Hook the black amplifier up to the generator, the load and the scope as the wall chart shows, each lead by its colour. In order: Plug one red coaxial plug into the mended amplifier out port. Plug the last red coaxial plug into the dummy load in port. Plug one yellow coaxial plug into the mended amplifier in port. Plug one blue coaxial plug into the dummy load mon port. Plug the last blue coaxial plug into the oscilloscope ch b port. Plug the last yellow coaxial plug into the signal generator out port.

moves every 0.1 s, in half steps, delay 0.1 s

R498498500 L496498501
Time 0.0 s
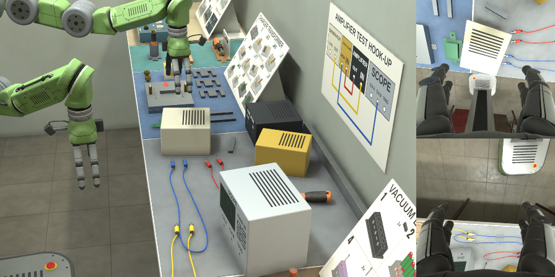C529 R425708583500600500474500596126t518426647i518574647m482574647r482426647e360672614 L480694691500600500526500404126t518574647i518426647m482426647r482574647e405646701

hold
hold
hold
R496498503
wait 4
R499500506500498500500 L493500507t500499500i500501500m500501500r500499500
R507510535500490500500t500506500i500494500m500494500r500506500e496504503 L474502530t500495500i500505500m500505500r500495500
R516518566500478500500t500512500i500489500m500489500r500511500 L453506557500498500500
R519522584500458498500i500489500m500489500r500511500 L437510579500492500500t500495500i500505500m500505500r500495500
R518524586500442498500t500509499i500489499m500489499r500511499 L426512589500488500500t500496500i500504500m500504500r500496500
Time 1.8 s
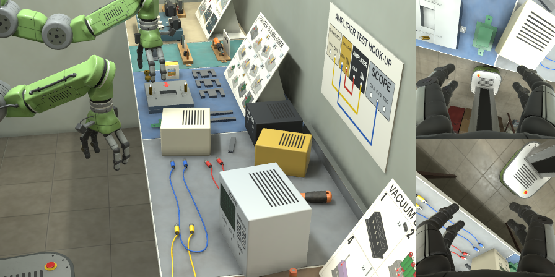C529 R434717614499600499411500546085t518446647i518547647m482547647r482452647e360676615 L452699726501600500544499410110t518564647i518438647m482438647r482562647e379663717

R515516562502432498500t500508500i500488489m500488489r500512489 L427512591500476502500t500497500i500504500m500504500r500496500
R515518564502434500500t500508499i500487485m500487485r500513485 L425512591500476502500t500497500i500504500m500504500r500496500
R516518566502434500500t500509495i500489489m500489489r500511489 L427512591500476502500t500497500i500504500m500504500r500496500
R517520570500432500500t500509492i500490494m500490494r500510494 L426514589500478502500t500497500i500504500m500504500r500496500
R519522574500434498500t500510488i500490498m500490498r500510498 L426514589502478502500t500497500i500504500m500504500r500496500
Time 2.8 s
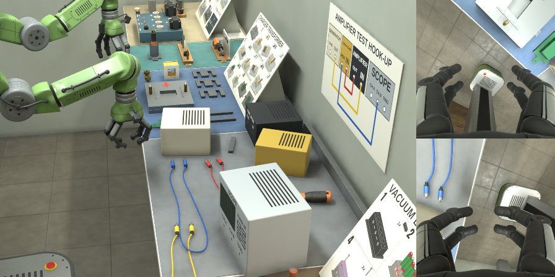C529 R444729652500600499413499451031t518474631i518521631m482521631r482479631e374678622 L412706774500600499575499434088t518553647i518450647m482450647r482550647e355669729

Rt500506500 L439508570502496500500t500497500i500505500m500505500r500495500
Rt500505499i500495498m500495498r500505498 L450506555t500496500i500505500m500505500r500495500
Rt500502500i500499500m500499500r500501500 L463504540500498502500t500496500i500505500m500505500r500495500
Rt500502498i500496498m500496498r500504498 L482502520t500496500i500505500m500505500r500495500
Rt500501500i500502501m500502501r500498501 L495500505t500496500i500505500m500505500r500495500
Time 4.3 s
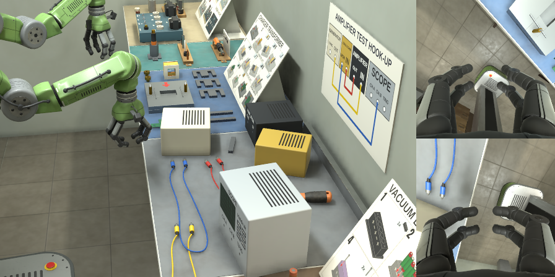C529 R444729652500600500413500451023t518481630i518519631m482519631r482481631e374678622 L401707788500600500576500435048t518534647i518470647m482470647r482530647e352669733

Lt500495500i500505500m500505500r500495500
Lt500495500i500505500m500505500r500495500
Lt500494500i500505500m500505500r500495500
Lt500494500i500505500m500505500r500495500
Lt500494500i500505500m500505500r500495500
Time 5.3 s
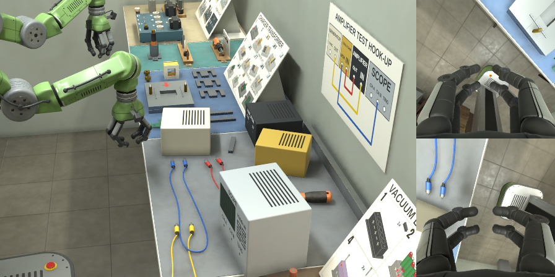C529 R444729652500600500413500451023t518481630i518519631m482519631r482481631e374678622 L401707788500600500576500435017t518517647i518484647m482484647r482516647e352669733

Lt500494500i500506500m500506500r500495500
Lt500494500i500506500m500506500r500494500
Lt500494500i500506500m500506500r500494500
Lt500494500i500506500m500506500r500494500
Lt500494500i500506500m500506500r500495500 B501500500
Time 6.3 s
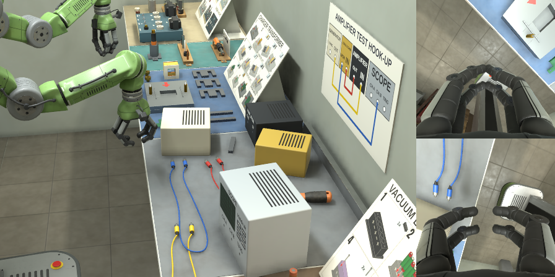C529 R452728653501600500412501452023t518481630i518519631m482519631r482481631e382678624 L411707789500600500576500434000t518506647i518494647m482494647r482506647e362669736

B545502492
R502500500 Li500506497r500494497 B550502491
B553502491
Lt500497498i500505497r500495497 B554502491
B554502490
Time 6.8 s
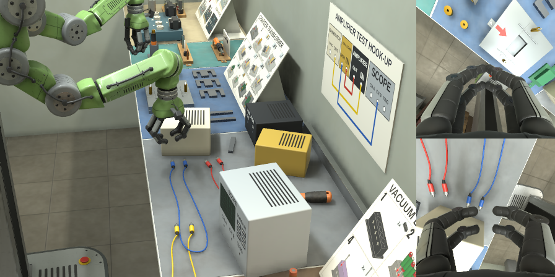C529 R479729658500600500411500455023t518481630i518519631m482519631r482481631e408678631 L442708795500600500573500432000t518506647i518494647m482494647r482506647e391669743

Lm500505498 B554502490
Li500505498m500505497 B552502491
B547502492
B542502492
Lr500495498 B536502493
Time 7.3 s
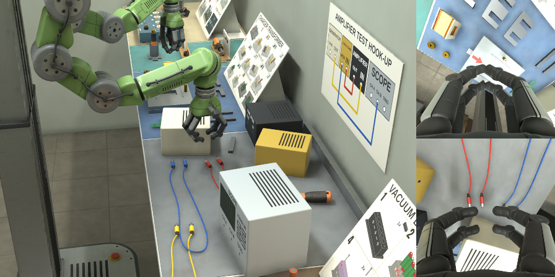C529 R505729660500600500409500458023t518481630i518519631m482519631r482481631e432678636 L473708799500600500571500430000t518506646i518494647m482494646r482506646e420669748

Lt500497498 B528501495
Lm500504498 B520501497
B511500498
Li500504498r500496498
Lt500498499
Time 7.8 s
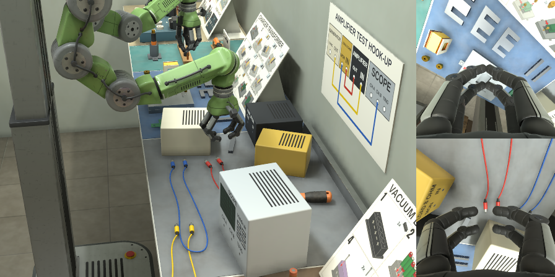C529 R514729661500600500409500459023t518481630i518519631m482519631r482481631e441678637 L484708800500600500570500429000t518506646i518494646m482494646r482506646e430669750

hold
hold
hold
R506528500499498504500
R506552498496498507500
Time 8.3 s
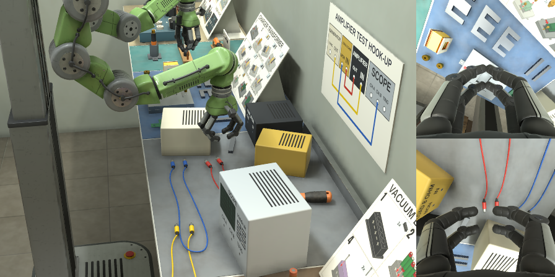C529 R514731661499600500409498459023t518481630i518519631m482519631r482481631e442678637 L483707800500600500570500429000t518507646i518494646m482494646r482506646e430669750

R506560498496498507500
R506558498496498507500 Lm500504498
R505558496496498507500
R506558498496498507500
R504550499499498504500
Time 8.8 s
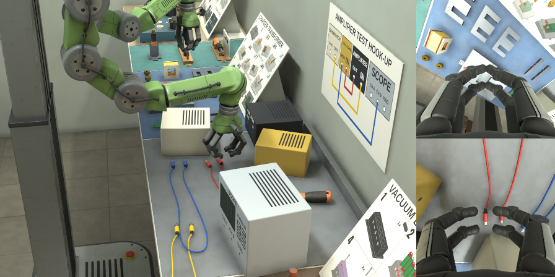C529 R516748661490599495410489457023t518481630i518519631m482519631r482481631e449681640 L483707800500600500570500429000t518507646i518494646m482494646r482506646e430669750

R499540498
R498530499 L498498499
R498520499 Lr500497498
R498510499
Lm500503498
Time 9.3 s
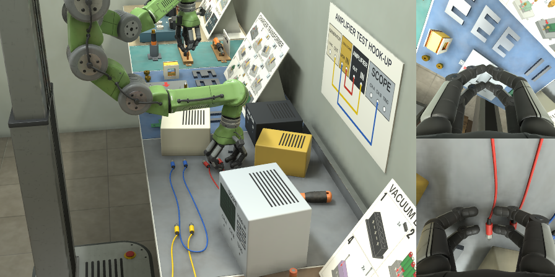C529 R516755661490599495410489457022t518481630i518520631m482519631r482482630e450682640 L483707800500600500570500429000t518507646i518494646m482494646r482507646e430669750

Rt500499501r500499501
hold
Rr500498501
hold
Rt500498502
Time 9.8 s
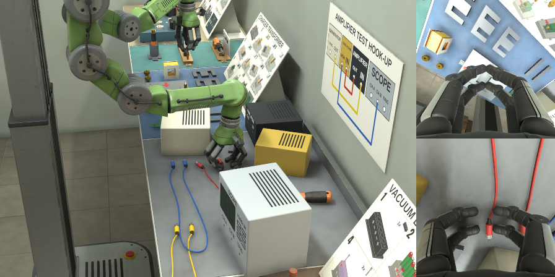C529 R516755661490599495410489457022t518481630i518520630m482520631r482482630e449682640 L483707800500600500570500429000t518507646i518494646m482493645r482506645e430669750

hold
Rr500497502
hold
hold
Rt500501501i500498500m500498500r500500501
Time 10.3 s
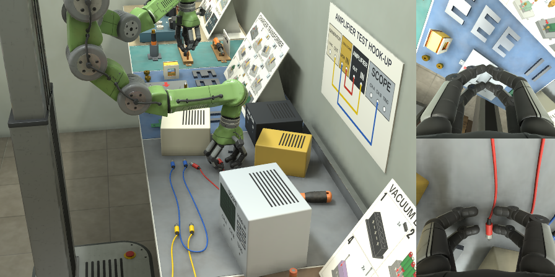C529 R516755661490599495410489457022t518481630i518520630m482520631r482481630e449682640 L483707800500600500570500429000t518507646i518494646m482493645r482506645e430669750

Rt500504501i500495500m500495500r500504501
Li500503499
Ri500495500m500501500r500505501
Rt500503500i500499500m500502500r500505500 Lt500498499
Rt500503500r500505500 Li500503498
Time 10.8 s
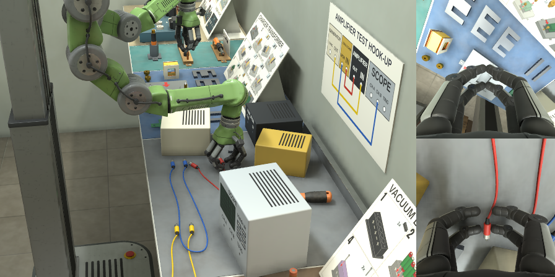C529 R516755661490599495410489457017t518485631i518518631m482518631r482486631e449682640 L483707800500600500570500429000t518507646i518494646m482493645r482506645e430669750

Rt500503500r500505500
Rt500503500r500505500
Rt500503500r500505500
Rr500505500
Rt500503500r500499500
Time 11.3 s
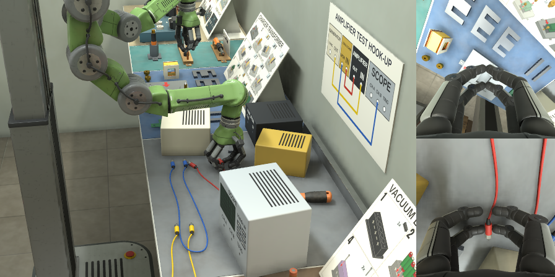C529 R516755661490599495410489457013t518490630i518518630m482519631r482492630e450682640 L483707800500600500570500429000t518507646i518494646m482493645r482506645e430669750

Rr500499500
Rt500503500
Lm500504499
Rt500503501
hold
Rt500503501
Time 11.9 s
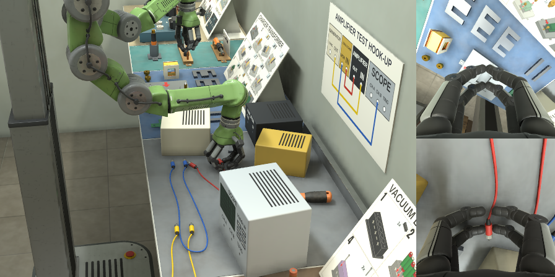C529 R516755661490599495410489457008t518494630i518518630m482519631r482492630e450682640 L483707800500600500570500429000t518507646i518494646m482494646r482506645e430669750

Rt500503500
Rt500503500
Rt500503500 Li500504499
Rt500499500i500499500m500498499
Rt500500499i500496499m500494498r500504499
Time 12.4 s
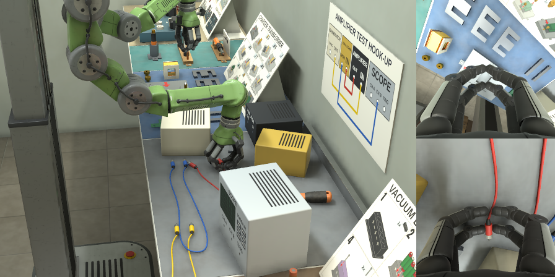C529 R516755661490599495410489457004t518498631i518518630m482519631r482492630e450682640 L483707800500600500570500429000t518507646i518494646m482494646r482507646e430669750

Rt500502497i500492497m500491496r500507496
Rt500504497i500491497m500491496r500509496
hold
hold
Rm500492496
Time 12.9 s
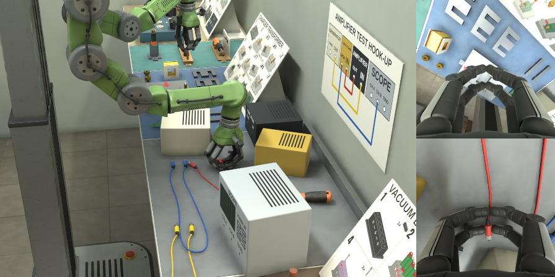C529 R516755661490599495410489457000t518500628i518514629m482516630r482493629e449682640 L483707800500600500570500429000t518507646i518494646m482494646r482507646e430669750

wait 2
R500478500t500503499i500492497m500489495r500510495
R503452503499506498500t500507496i500486493m500483491r500516491
R512430513503524491500t500509494i500484491m500480489r500519488
R518422526505544484500t500509493m500480488r500519487
R519434530504546486500
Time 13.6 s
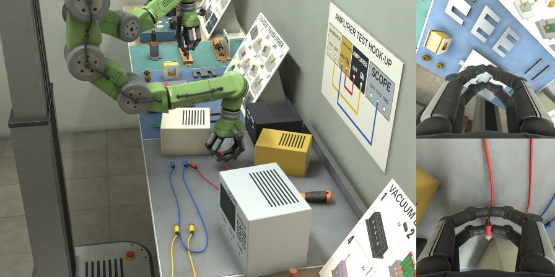C529 R518744663494600498405494469000t518501628i518511628m482516630r482494630e448681640 L483707800500600500570500429000t518507646i518494646m482494646r482507646e430669750

R511468515503526495500t500508494i500486491 Lm500503499
R505492503500508500500t500504497i500492495m500486493r500513492
Rt500499499i500498498m500492496r500507496
R498500499t500496501i500504501m500497499r500502499
Rt500496501m500497499
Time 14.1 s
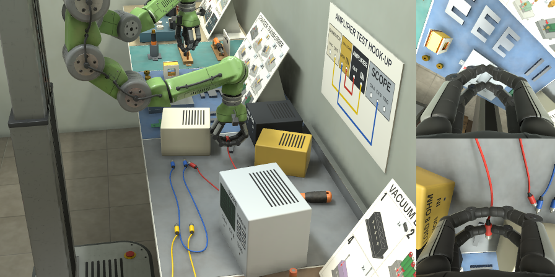C529 R521738666498600499401498485000t518500628i518512628m482516630r482493630e449680641 L483707800500600500570500429000t518507646i518494646m482493646r482507646e430669750

R498498499r500503499
Rt500501500i500498499m500493497r500507497
Rt500508496i500489494m500485492r500515491
R499500498t500513491i500481488m500477486r500522484
Rt500512491i500481488m500476484r500523482
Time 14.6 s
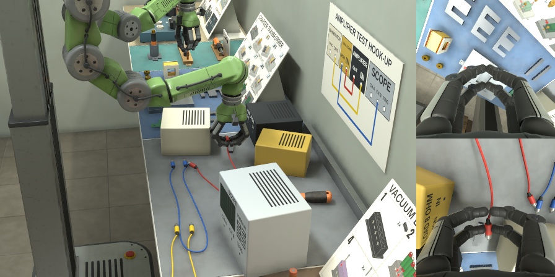C529 R520738666498600499401498485000t518500628i518511627m482516630r482493630e449680641 L483707800500600500570500429000t518507646i518494646m482493646r482507646e430669750

Rt500508494i500487492m500481488r500519486
Rt500503497i500493496m500486493r500514491
Rt500499500i500499500m500493497r500508496
Rt500495502i500505502m500498499r500503499
R501484504500506500500
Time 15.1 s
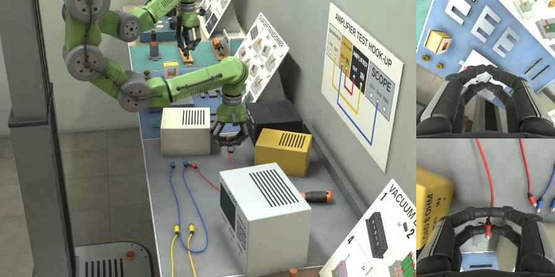C529 R521738666498600500401498485000t518499628i518511627m482516630r482493631e449680641 L483707800500600500570500429000t518507646i518494646m482493646r482507646e430669750

R505454517501514498500
R512440538501530498500t500504498i500495498m500490495r500510494
R519452563499552498500t500510493i500486492m500482490r500517488
R522472579499566498500t500512491i500482489m500479487r500520484
R519486582500570500500t500508495i500488493m500481489r500518487
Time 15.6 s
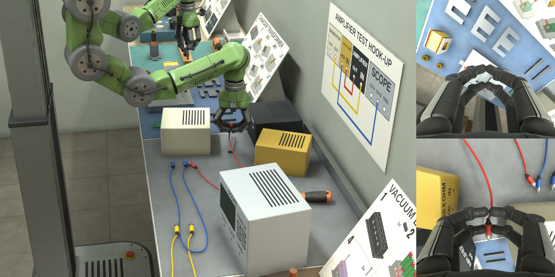C529 R524727677500600500401500515000t518500627i518511627m482516630r482493630e456676647 L483707800500600500570500429000t518507646i518494646m482493646r482507646e430669750

R507492577500570500500t500503498i500495497m500487493r500513491
R495494573502570499500t500499501i500501501m500493497r500507496
R483496568502570499500t500496502i500505502m500498499r500502498
R472496567502572499500t500496502i500505502
R465506565502572499500r500503498
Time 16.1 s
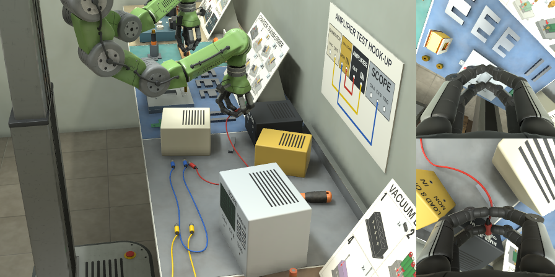C529 R524726698500600499432500573000t518497628i518513628m482516630r482493631e460675656 L483707800500600500570500429000t518507646i518494646m482493646r482507646e430669750

R465522565502570499500t500503498i500495498m500491496r500510495
R475544556502566499500t500509494i500487493m500483491r500516489
R491568540502556499500t500512492i500483490m500480488r500520486
R503578522502540499500t500508495i500488493m500482489r500518487 Lr500496499
R509566510502520499500t500503499i500495498m500488494r500512493
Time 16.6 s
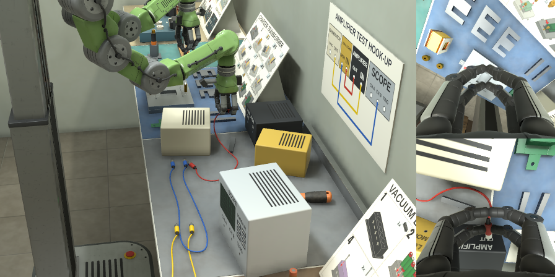C529 R518738713500600499483501599000t518500627i518511626m482516630r482493630e460677663 L483707800500600500570500429000t518507646i518494646m482493646r482507646e430669750

R508544500t500498501i500501501m500494497r500506496
R505520496t500496502i500505502m500497499r500503498
Ri500505502
Rt500499500i500501500m500495498r500505497 Lm500504498
Rt500506496i500492496m500487493r500513492
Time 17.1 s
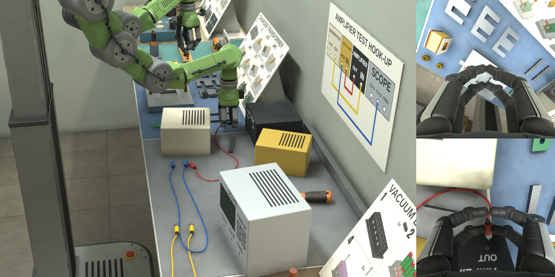C529 R520746714500600500489500599003t518497629i518515629m482516630r482493631e461676663 L483707800500600500570500429000t518507646i518494646m482493646r482506646e430669750

Rt500511492i500483490m500480488r500520486
R511496496500498506500t500515489i500478485m500473481r500526478
R527494494498496513500t500511493i500483490m500477485r500523483
R527492494499498511500t500506496i500490494m500482489r500518487
R520496496499500504500t500502499i500495498m500487494r500513492
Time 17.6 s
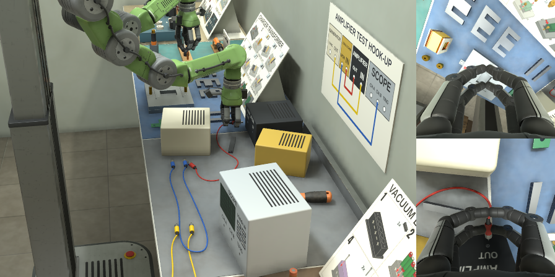C529 R524745713494600499487500599000t518501627i518511627m482516630r482493630e468671666 L483707800500600500570500429000t518507646i518494646m482494646r482506646e430669750

R512498498t500497501i500502501m500494497r500507496
R513496500t500495502i500506502m500498499r500503498
R515496500
R519496500t500499500i500501500m500495498r500505497
R519496500t500509494i500487493m500483491r500516489
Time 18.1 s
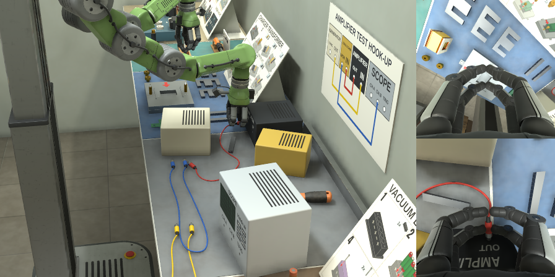C529 R528745714493600499487500599004t518496629i518516628m482517630r482493630e472667668 L483707800500600500570500429000t518507646i518494646m482494646r482506646e430669750

R517496501t500516488i500477485m500474482r500524480
R517494501t500516488i500477484m500471479r500526477
R515494500t500510493i500483490m500475483r500524481
R515494500t500506496i500489494m500480487r500519486 Lm500503499
R513496500t500502498i500494497m500485491r500514491
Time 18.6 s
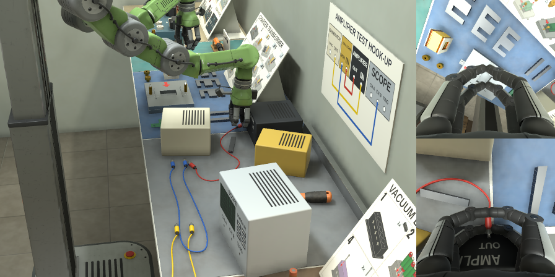C529 R529746714492600499487500599000t518500627i518511626m482517631r482493630e474665669 L483707800500600500570500429000t518507646i518494646m482494646r482506646e430669750

R508494498t500498501i500501501m500491496r500508496
R501490498t500495503i500506503m500496498r500503499
R499490498
Rt500499501i500502501m500494496r500504497
Rt500508494i500488493m500482489r500515489
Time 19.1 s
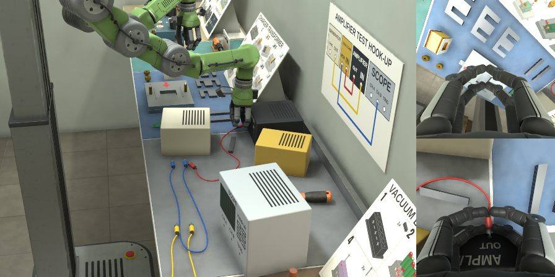C529 R529746714493600499487500599004t518496629i518516629m482517632r482494631e474666669 L483707800500600500570500429000t518507646i518494646m482493646r482506646e430669750

Rt500515488i500478484m500473480r500524480
Rt500515487i500477483m500471477r500526477
Rt500510492i500484490m500474481r500522481
Rt500506496i500490495m500479487r500518487
R501494498501500498500t500502499i500496498m500485491r500512492
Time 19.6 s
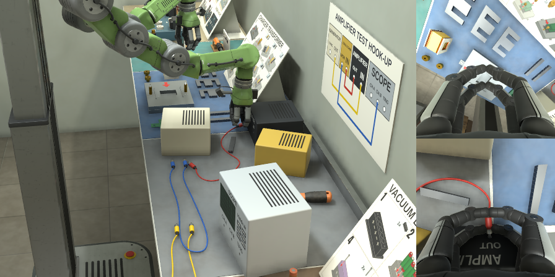C529 R529746714493600499487500599000t518500626i518511626m482517632r482494630e474666669 L483707800500600500570500429000t518507646i518494646m482493646r482506646e430669750

R501492498501500496500t500498501i500502501m500491495r500506496
R501492498502500493500t500495503i500506503m500496497r500502498
R501490498502500493500i500506503
R503490497502500493500t500499501i500501501m500493496r500504497
R504492499t500508494i500488493m500482489r500514490
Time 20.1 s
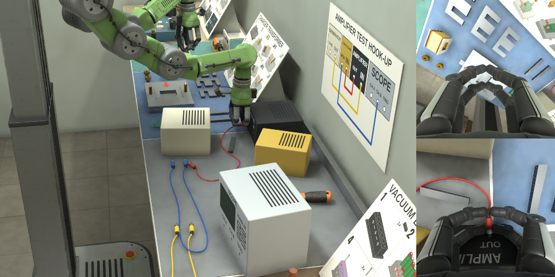C529 R529745714496600500487500599004t518496629i518516629m482517632r482494630e471669667 L483707800500600500570500429000t518507646i518494646m482493646r482506646e430669750

Rt500516488i500477484m500473480r500523481
Rt500516488i500477484m500470478r500525478
Rt500510492i500484490m500474481r500523482
Rt500506496i500489494m500478486r500518487
Rt500502499i500495498m500484491r500512492
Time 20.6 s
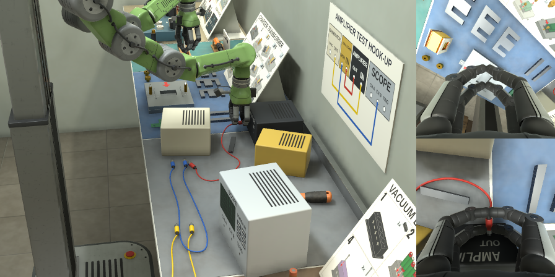C529 R529744714497600500486500599000t518500627i518511626m482517632r482494630e471669667 L483707800500600500570500429000t518507646i518494646m482493646r482506646e430669750

Rt500498501i500501501m500490495r500507496
Rt500495503i500506503m500496498r500502499
R506494498t500495502m500496497
R510494499t500498501i500503501m500494497r500503498
R516494499t500507495i500489494m500483490r500514491
R521492500t500515489i500478485m500474482r500522482
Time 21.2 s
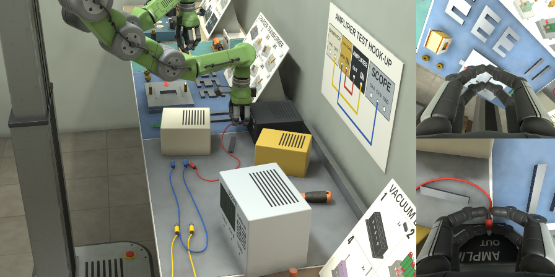C529 R530745714497600500486500599004t518496629i518516629m482517631r482494630e472668668 L483707800500600500570500429000t518507646i518494646m482493646r482506646e430669750

R521492500t500516487i500476483m500470478r500526478
R519492500501502496500t500510492i500484489m500473481r500523481
R515494500t500506496i500489494m500478486r500518487
R508494500t500502498i500494497m500483490r500513491
R503494497t500498501i500501501m500489494r500507496
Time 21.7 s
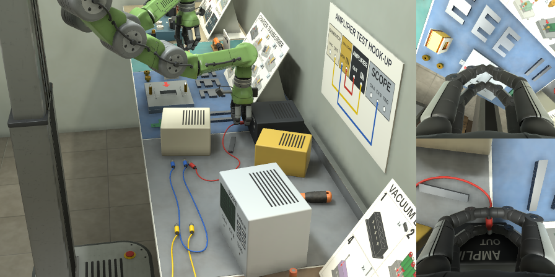C529 R531745714497600500487500599000t518500627i518511626m482518632r482495630e472667668 L483707800500600500570500429000t518507646i518494646m482493646r482506646e430669750

R503494497t500495503i500507503m500495497r500501499
hold
Rt500498501i500504501m500494496r500502498
Rt500507495i500489494m500483490r500513491
Rt500515488i500478485m500473481r500522482
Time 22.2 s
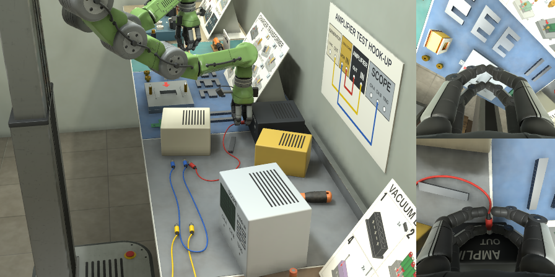C529 R531744714498600500487500599005t518496629i518517629m482518632r482494629e472668668 L483707800500600500570500429000t518507646i518494646m482493646r482506646e430669750

Rt500516487i500476483m500470477r500525479
Rt500510493i500484490m500473481r500522483
Rt500506496i500489494m500477485r500517488
Rt500502499i500494498m500483490r500512493
Rt500498501i500501501m500489494r500506497
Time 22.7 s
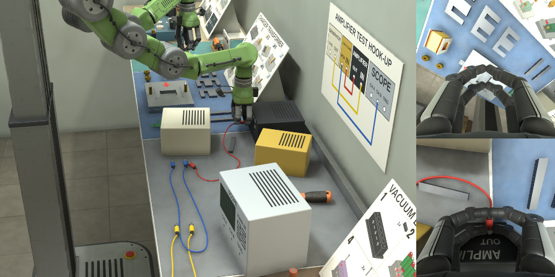C529 R531744714498600500487500599000t518500626i518511626m482518632r482495629e472668668 L483707800500600500570500429000t518507646i518494646m482493646r482506646e430669750

R499498498t500494503i500506503m500495497r500501500
R499498498500500500500i500507503r500501500
Rt500492503i500507503m500497498r500496501
Rt500487502i500506502m500500498r500490501
Rt500485501i500505501m500502498r500486501
